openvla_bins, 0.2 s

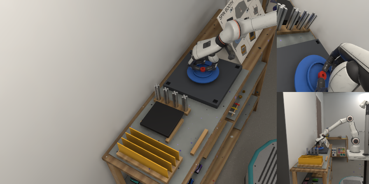R 327 -113 1506, 14 57 81, -98 -5 21, 10, tips 25 44 155, 25 88 157, 9 63 96, -14 59 85, -30 57 77. Base. Camera 1159, -15 -66 -74

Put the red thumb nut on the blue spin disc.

128 128 128 128 128 128 0 128 128 128 128 128 128 128 128 128 128 128 128 128 128 128 128 128 128
